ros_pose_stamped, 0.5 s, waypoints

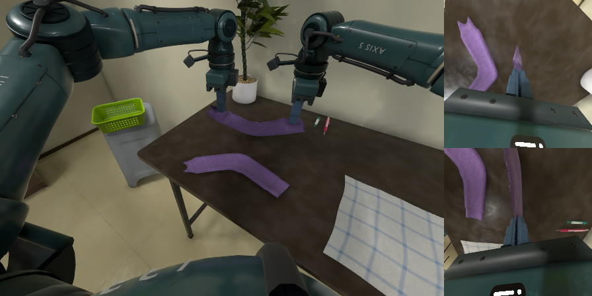R 569 -66 877, 0 0 -100, 100 -5 0, 2. L 579 146 875, 0 -1 -100, 100 -5 0, 2. Base. Camera 110 21 1156, 71 19 -68, 26 -97 0
right_pose: {position: {x: 0.5693, y: -0.0656, z: 0.8769}, orientation: {x: 0.724, y: 0.689, z: 0.001, w: 0.002}}
right_gripper: {position: 0.0023}
left_pose: {position: {x: 0.5793, y: 0.1461, z: 0.8751}, orientation: {x: 0.725, y: 0.689, z: -0.003, w: 0.003}}
left_gripper: {position: 0.0022}
base: {forward: 0.0000, left: 0.0000, turn_left: 0.000}

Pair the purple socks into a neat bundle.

right_pose: {position: {x: 0.4793, y: -0.0439, z: 0.8468}, orientation: {x: 0.724, y: 0.690, z: 0.002, w: 0.002}}
right_gripper: {position: 0.0004}
left_pose: {position: {x: 0.4885, y: 0.1672, z: 0.8458}, orientation: {x: 0.725, y: 0.689, z: -0.004, w: 0.003}}
left_gripper: {position: 0.0001}
base: {forward: -0.0003, left: -0.0001, turn_left: 0.000}
